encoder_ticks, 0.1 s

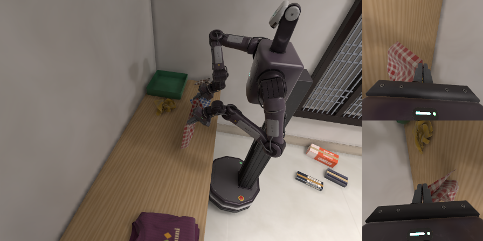R joints 93 17 -117 122 -81 -55 111, 443 -62 328, 71 0 -71, -71 -1 -71, 3. L joints -23 18 -22 135 33 -63 -95, 441 182 328, 71 0 -71, 71 1 71, 2. Torso joints 942. Base. Camera 339 985 1145, 13 -70 -70, -98 -21 2
3101,2238,713,3438,1127,1419,3310,3,1790,2250,1795,3584,2421,1331,969,2,942,0,0,2048

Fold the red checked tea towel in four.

3101,2238,713,3438,1127,1419,3310,0,1791,2251,1795,3584,2421,1331,969,0,942,0,0,2048
